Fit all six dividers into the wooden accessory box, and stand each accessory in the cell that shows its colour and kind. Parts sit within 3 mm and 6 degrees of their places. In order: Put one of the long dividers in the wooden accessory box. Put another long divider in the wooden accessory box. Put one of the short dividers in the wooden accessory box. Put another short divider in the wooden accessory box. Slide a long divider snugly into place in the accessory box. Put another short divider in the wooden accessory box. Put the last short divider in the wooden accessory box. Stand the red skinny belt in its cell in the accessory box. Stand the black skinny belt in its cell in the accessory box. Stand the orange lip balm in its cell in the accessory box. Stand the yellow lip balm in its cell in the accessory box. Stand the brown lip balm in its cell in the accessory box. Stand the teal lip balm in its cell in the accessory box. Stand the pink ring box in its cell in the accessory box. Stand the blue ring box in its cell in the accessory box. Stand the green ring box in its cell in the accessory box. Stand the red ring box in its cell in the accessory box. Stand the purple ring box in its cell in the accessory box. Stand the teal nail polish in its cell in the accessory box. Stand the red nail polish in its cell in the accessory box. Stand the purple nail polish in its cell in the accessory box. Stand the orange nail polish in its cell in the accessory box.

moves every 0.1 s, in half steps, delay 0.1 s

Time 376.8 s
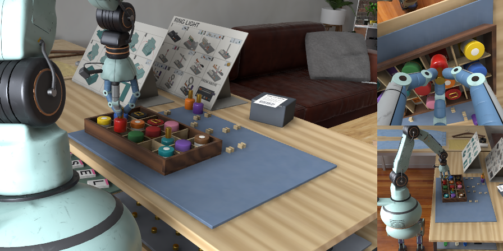C521 R461603540504600506508494599010t500487646i511506646m488506645e431476482

R500528500
R500522500
R500516500t500509495i489493493m511494494
R500508500t500503499i496497498m504498498
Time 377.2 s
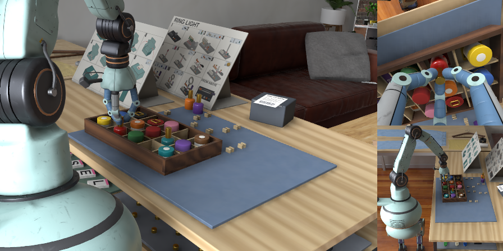C521 R461608540504600505508494600010t500487646i511506646m488506645e433479486

R500504500t500499500i501501500m499500500
Rt500497500i502502500m497501500
Ri502501500m498501500
hold
Ri501501500
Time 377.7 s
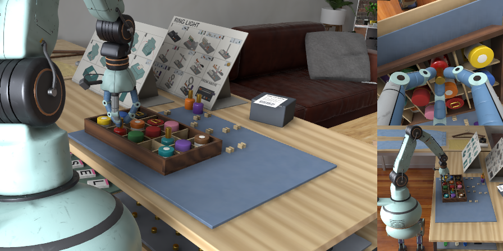C521 R461609540504600505508494600016t500484646i514508646m486508646e433479487

R500498500t500499500i502501500m499501500
R500490500t500498501m499501501
R500478500t500495501i504503501m496503501
R500454498
R505436505m497502500
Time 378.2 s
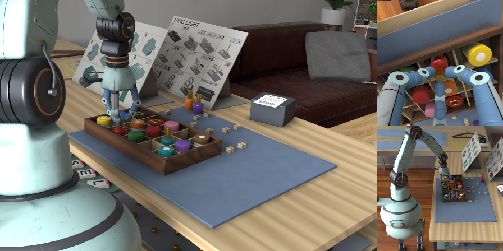C521 R461607540504600505508494600021t500481646i516509646m484509646e432478485

R526448534502500500500i502501500
R551474566504500499500t500499500
R565492584506500497500
R568498588506500497500
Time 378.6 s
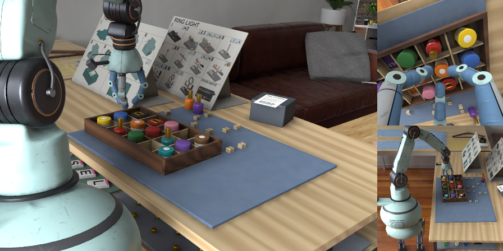C521 R466597547505600507508493599027t500478647i519511647m481511646e434477484

R567500586506500497500
R566502588509500495500
R566504588509500495500
R567506586508500497500
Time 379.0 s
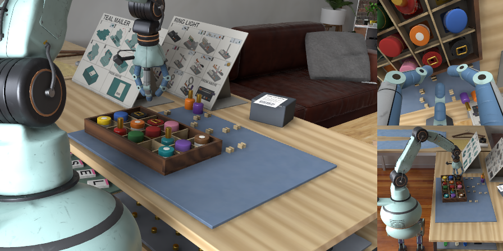C521 R481597567507599512508488599028t500478647i519511647m481511646e442486495

R567506586508500497500
R568506588509500495500
R566508588509500495500
R568512588508500497500
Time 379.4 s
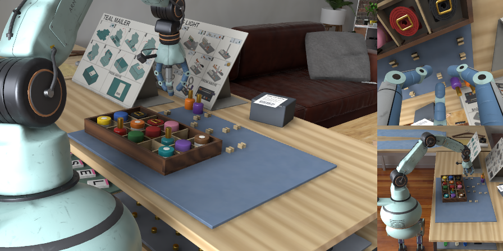C521 R496598586509598516508483598028t500478647i519511647m481511646e452498507

R567514584508500497500
R565516584511500495500
R553518570
R539520552506500497500
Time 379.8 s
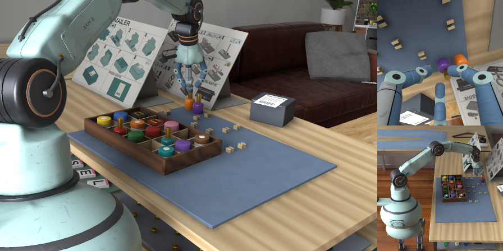C521 R510601605511597522507477597028t500478647i519511647m481511646e463519517

R524520532
R512516516
R505510507
hold
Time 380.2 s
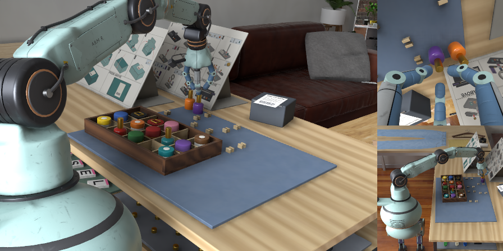C521 R516605612512596524507475597028t500478647i519511647m481511646e468534521

R500500502
hold
hold
hold
R500514502
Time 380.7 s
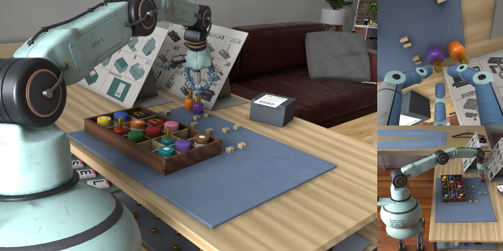C521 R516605613512596524507475596028t500478647i519511647m481511646e469535521

R500526502500500502500t500505500i496498500m504498500
R500528502
R500522500t500505500i496497500m504498500
R498514500t500505500i496497500m504498500
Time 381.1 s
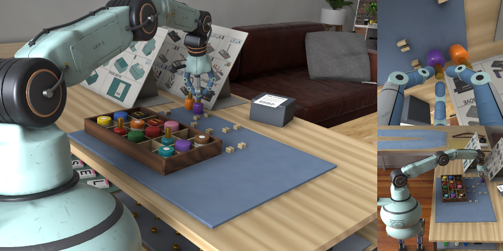C521 R516610613511596524507475597021t500482647i516510647m484509646e469538521

R498508500t500505500i496497500m504498500
R500504500t500502499i497499499m502499499
Rt500509495i489494493m511493493
Rt500515491i481489487m519488487
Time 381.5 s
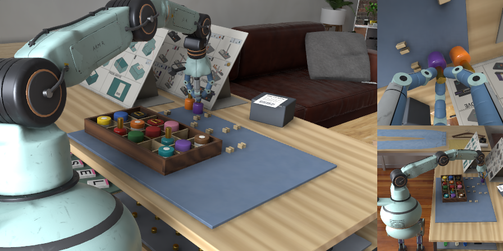C521 R516612613511596524507475597014t500486646i513507646m487508646e469538522

Rt500516491i481489487m520488487
Rt500517491i479488486m521488486
Rt500518490i478487485m522487485
R500498500i477487484
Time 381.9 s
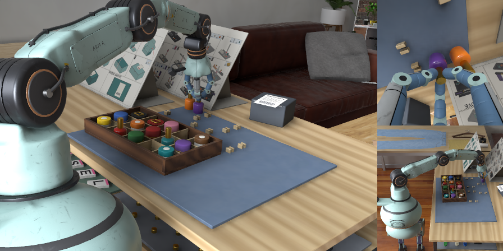C521 R516612613511596524507475597010t500488645i512507645m488507645e469538522

R500490500
R499478496
R495460481500504500500
R487444464498510502500t500517490i478487485m522488485
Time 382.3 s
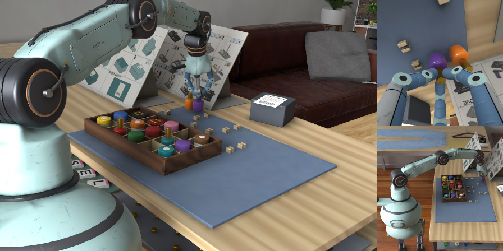C521 R516609612511596524508475596010t500488645i512506645m488507645e469536521

R478440438497516504500
R471446417497522504500
R465454402498526502500
R464464398495526503500
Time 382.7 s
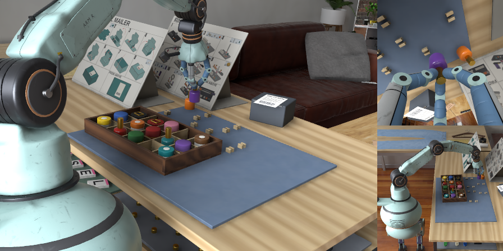C521 R511596598513597522521476595010t500488645i512506645m489507645e462513514

R464474398495526503500
R464480396495526503500
R462484396495526503500
R462486396495528503500
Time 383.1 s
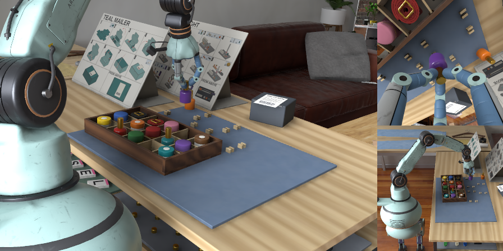C521 R503591575515597518539478589010t500488645i512506645m489507645e452492500

R464490396496528501500
R464492394496528501500
R464496396495528503500
R464498396495526503500
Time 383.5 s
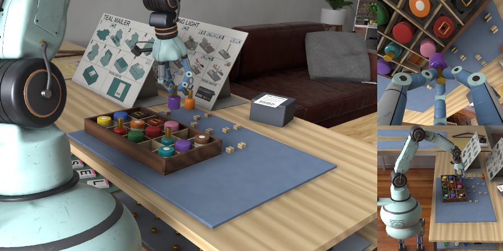C521 R495588552517598513557479579010t500488645i512506645m489507645e443479486

R462500396496526501500
R462504396498528500500
R464510398498528500500
R467518406496526501500
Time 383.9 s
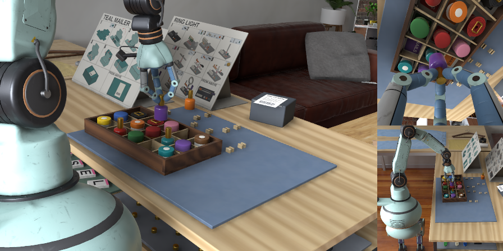C521 R487588528519598509572480566010t500488645i512506645m489507645e434472472

R478534440496516501500
R491546475498506500500
R499542494
R500526498
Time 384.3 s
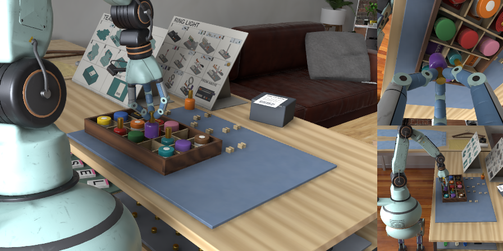C521 R483596517520598505579481559010t500488645i512506645m489507645e431470468

R498512500
hold
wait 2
R500500500
R500502500500502500500
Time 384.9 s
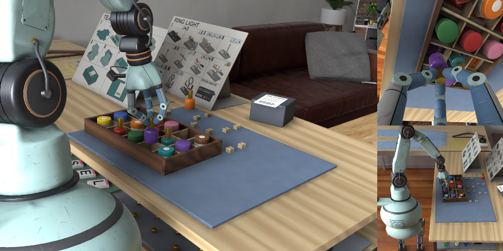C521 R483599517520598505579481559010t500488645i512506645m489507645e433471471

R500506500
R500510500
R498520500
R498530500
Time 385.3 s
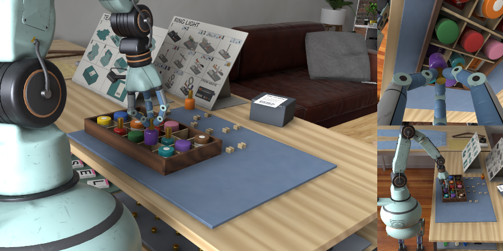C521 R483600517520598505579481558010t500488645i512506645m489507645e433472472

R500532500
R502530500
R500524500
R500516500t500513493i483491490m516490490
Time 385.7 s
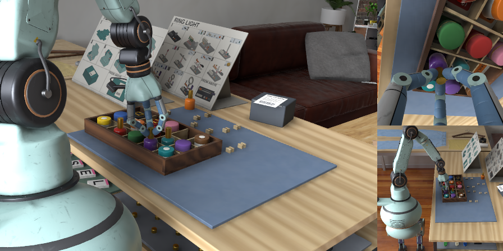C521 R483607517520598505579481558010t500488645i512506645m489507645e436474477

R500508500t500505498i494497497m506497497
R500504500t500499500i501500500m499500500
Rt500497500i502501500m498501500
hold
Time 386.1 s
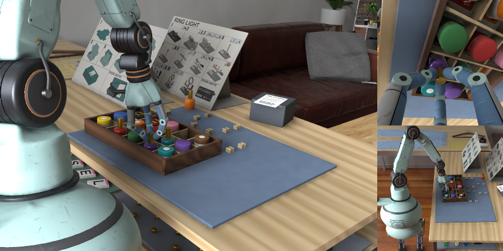C521 R483609517520598505579481558012t500487646i513507646m488507645e437475479

hold
hold
R500492500
R500480500t500496500i503502500m497502500
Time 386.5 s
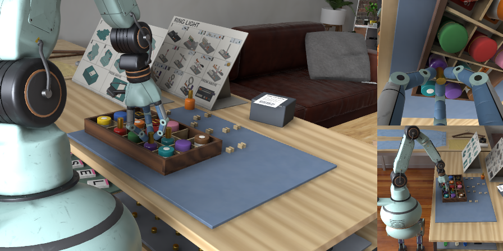C521 R483609517520598505579481558016t500484646i514508646m486508645e437475479

R501460504t500495501i504503501m495503501
R504448517502498500500t500495501i504503501
R513456550502492500500i503502501
R521476580504486501500t500498500
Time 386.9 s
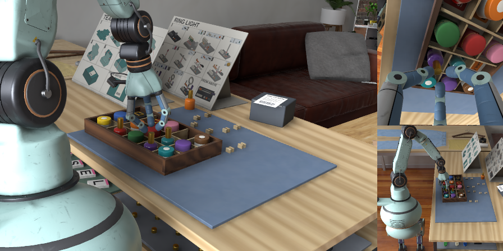C521 R484601519520598506579480559024t500480646i517510646m482510646e434472473

R527488597504484501500
R527492599506486499500t500499500
R525494598506486499500m499500500
R524496600506484499500
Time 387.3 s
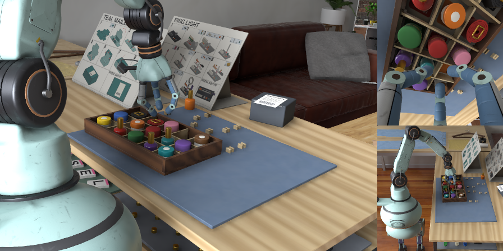C521 R489598538519598511572479566028t500478646i519511647m481511646e438476481

R525498598506484499500
R525500598506484499500
R525500598508486499500
R525502598508486497500
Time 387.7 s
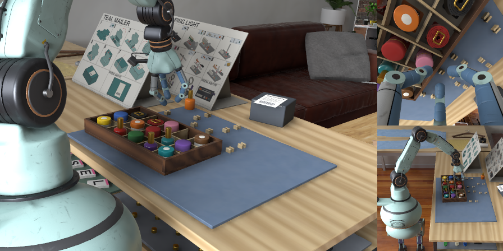C521 R494597560518597516564476573028t500478646i519511647m481511646e444483492

R525502596506484497500
R527504599506484499500
R527506599508486499500
R527506599508486497500
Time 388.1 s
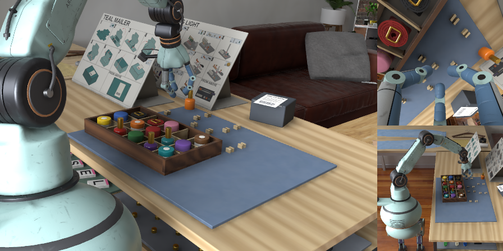C521 R499598582517596522555473579028t500478646i519511647m481511646e450494503

R525506596508484497500
R525510596506484497500
R525514596506486497500
R523516592508486497500
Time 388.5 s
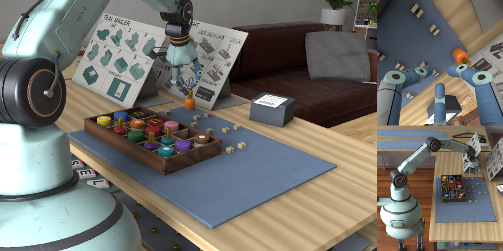C521 R505599603515595528545468583028t500478646i519511647m481511646e457509514

R519518577508488497500
R516518559506492497500
R509516536
R506514517502498498500
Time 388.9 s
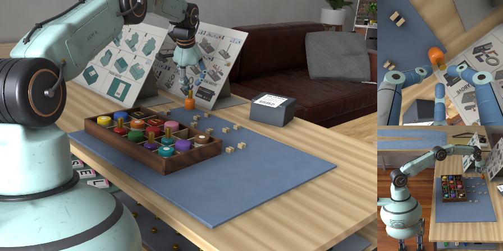C521 R509603620514593533538464585028t500478646i519511647m481511646e463531522

R503508508
hold
hold
hold
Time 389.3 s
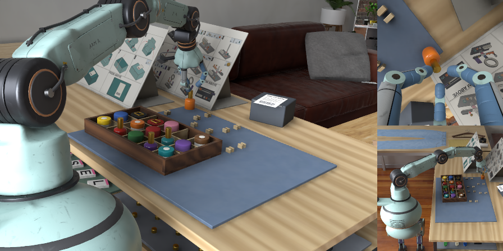C521 R509605623515593534537463585028t500478646i519511647m481511646e464536523

R500514500
R500526500t500504500i496498500m504498500
R500528500500498500500m508496500
R500522500t500505500i496497500m504498500
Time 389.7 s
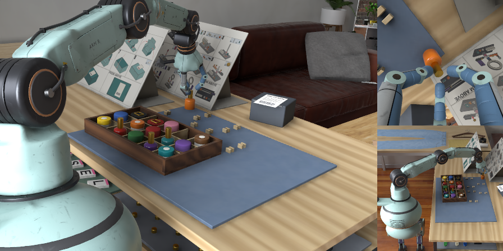C521 R509609623514593534537463585025t500480646i517510647m482510646e464537523

R500514500t500504500i496497500m504498500
R500508500t500504500i496498500m503498500
Rt500502499i497499498m503498499
Rt500508496i488493493m511493494
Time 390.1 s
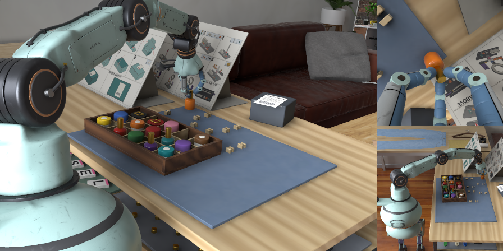C521 R509612623514593534536463586015t500485646i514508647m487507647e464538524

Rt500514493i481489488m519489488
Rt500514493i481489488m519490488
Rt500514493m519490488
hold
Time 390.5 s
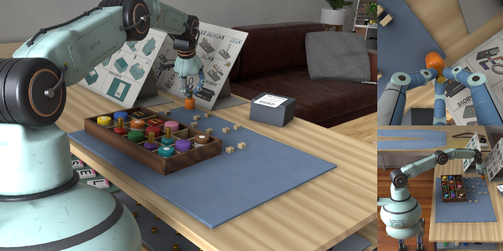C521 R509612623514593534536463586011t500486645i512506645m489506646e464538524

R500498500t500510495i485492492m514493492
R500490498i486492492
R499480494500502502500
R499466476500508502500
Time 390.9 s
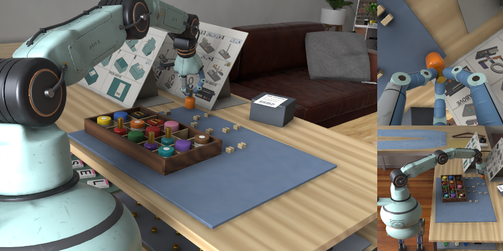C521 R509610623514593534536463586011t500486645i512506646m489506646e464537523

R499456451498514502500
R496456425495520503500t500511494i485492491m515492491
R493464404495526505500t500513493i483491489m517491489
R492472396495528505500t500514492i481489487m519490487
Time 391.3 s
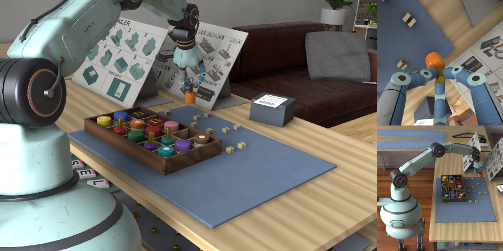C521 R509602610516594531547465581011t500486645i512506646m489506646e461520518

R495478392495528503500t500515492i480489487m520489487
R495484392494530503500m520489487
R495486392493530505500t500516491i479489486m521489486
R495490392494530503500
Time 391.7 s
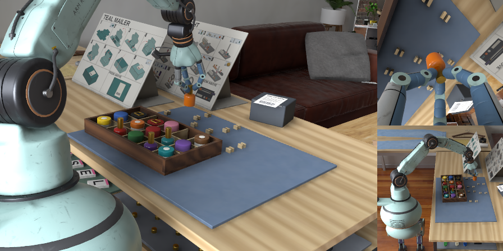C521 R508597586520595525565469570010t500486645i512506645m489506645e455499506

R495492392495530503500
R495494392495530503500
R495496392496532501500
R495500394496530501500
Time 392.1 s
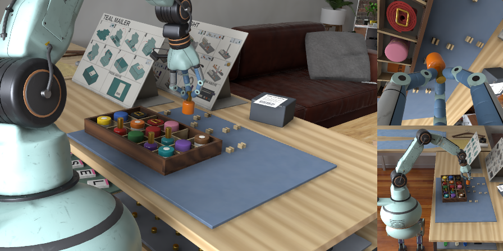C521 R507595562523596518579471554010t500486645i512506645m489506645e450487495

R496502398496528501500
R498506415496524499500
R498510439496518499500
R499516467t500514493i482490489m518491488
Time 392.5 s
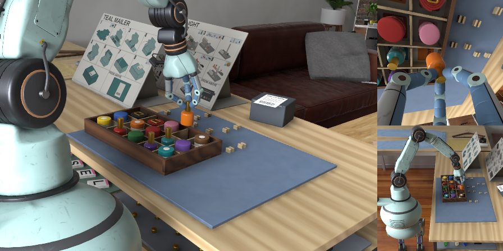C521 R506596542526596512588472538010t500486645i512506645m489506645e446479486

R499518492t500512494i484491491m516492490
R500514500t500511495i486492492m514493491
hold
hold
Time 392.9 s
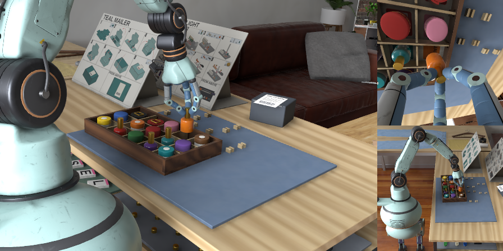C521 R506599540526596510589473537011t500486646i512506646m489506645e446479486

hold
Rt500510494i486493492m513493492
R500502500
R500506500
R500510500502502502500t500511495i485493492m514493492
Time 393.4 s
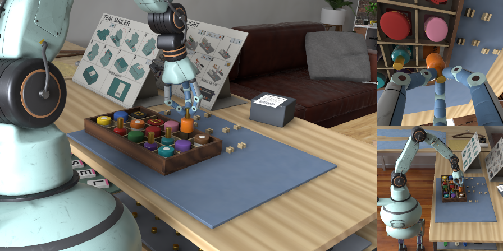C521 R506599540526596510589473537011t500486645i512506646m489506645e446480486

R500520500t500512494i484492491m515492491
R500530500500500500500
R500532500
R500528502
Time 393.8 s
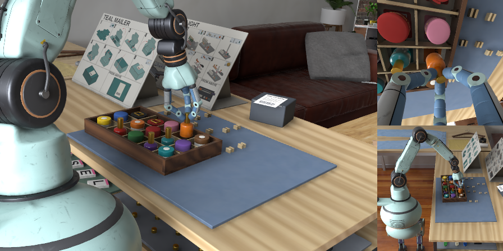C521 R506603539525596510589473536011t500486645i512506646m489506645e448481488

R500522500
R500516500t500509496i488494494m511494494
R500510500t500503499i496498498m504498498
R500504500t500499500i501500500m499501500
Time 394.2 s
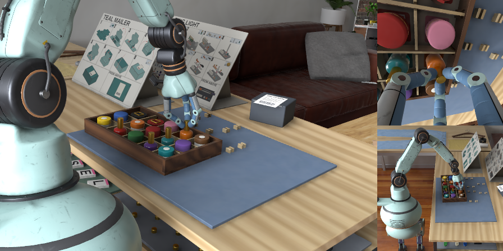C521 R506608540525596510589473536011t500486645i512506646m489506645e449483491

Rt500497500i502501500m498502500
hold
hold
Rt500500499
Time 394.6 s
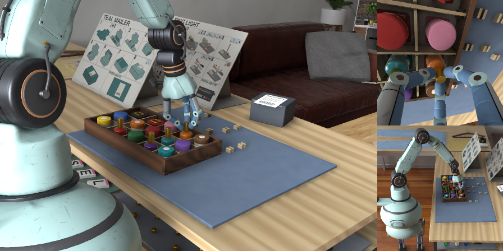C521 R506609540525596510589473536016t500483646i515507646m487508646e450484491

Rt500501500
R500492500
R500482500
R500462500i501501500m498500500
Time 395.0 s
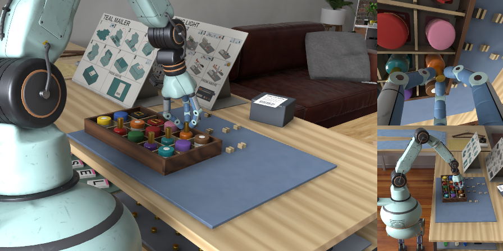C521 R506608540525596510589473536016t500483646i515507646m487508646e449483490

R500442498500500502500t500495500i505503500m494503500
R497426495497500508500t500482501i516510501m483509501
R493416493494500513500t500480501i517510501m483510501
R489424490491500519500i513508500
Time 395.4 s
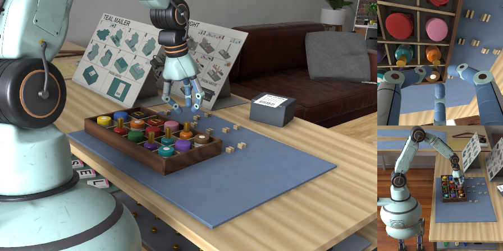C521 R506594539521597509590477536038t500472647i524513647m477513646e446479485

R486436488488500525500i506504500
R488454488488500525500m497502500
R491468491491500519500
R495480495494500513500
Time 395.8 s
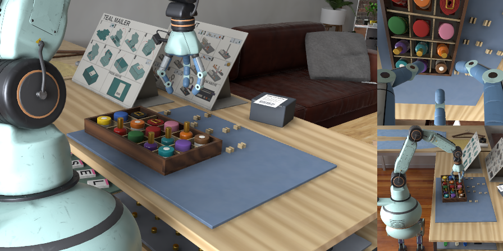C521 R503581536505600502593494537058t500462647i532518647m468518647e446476480

R496488497497500508500
hold
hold
hold
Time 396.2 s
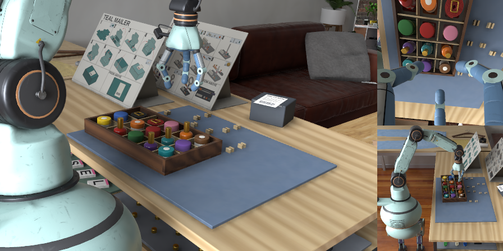C521 R502579536501600500593499537059t500462647i532518647m467519647e447477480

R500500500
hold
hold
hold
